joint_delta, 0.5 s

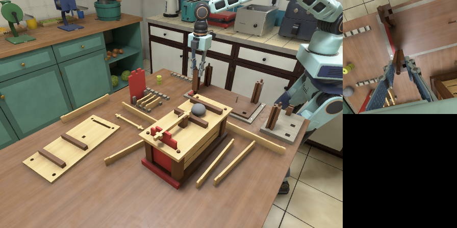R joints -31 59 -32 60 29 68 121, 653 174 154, 0 0 -100, -86 51 0, 29. Torso joints 394. Base. Camera 635 1175 625, 12 -79 -60, -99 -15 0

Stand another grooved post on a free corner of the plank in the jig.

R505506504494502502498471 B500500500
